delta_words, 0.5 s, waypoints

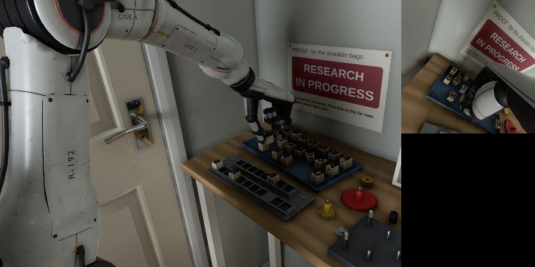R 128 422 777, 0 100 -1, 89 0 46, 6, tips 22 47 176, 22 87 178, 9 62 94, -14 58 83, -30 58 75. Camera 494, -7 45 89, 99 15 0

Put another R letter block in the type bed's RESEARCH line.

R left 53 up 1 near 76 ccw 8 close 6t501512496i502489496m500501496r499503496l500501498
